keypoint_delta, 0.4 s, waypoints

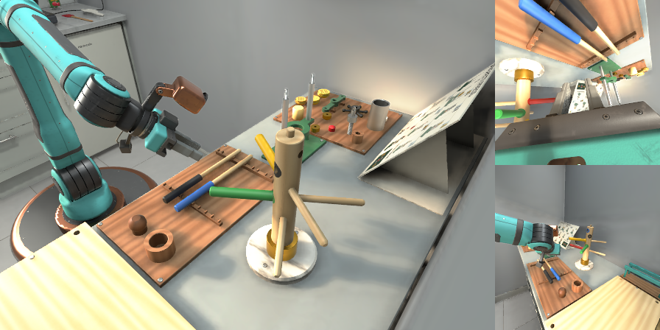R -133 437 628, 72 68 18, -25 1 97, 28. Camera 580, -1 61 79, 100 2 0

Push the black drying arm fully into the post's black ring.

R492548483457528565417527543
